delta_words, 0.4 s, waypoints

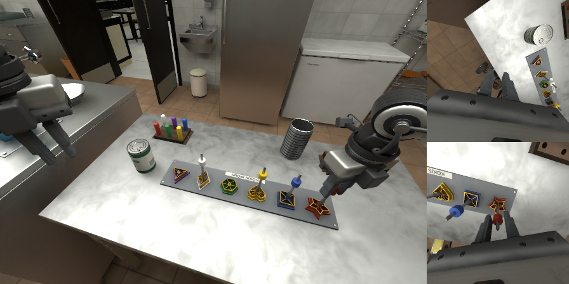R 276 351 214, 0 100 0, 98 0 19, 26. L -270 219 206, 0 100 0, 83 0 55, 20. Base. Head 3 43. Camera 451, 0 68 73, 100 0 0

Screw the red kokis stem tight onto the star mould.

R ccw 28 close 14 L right 0 B500500500
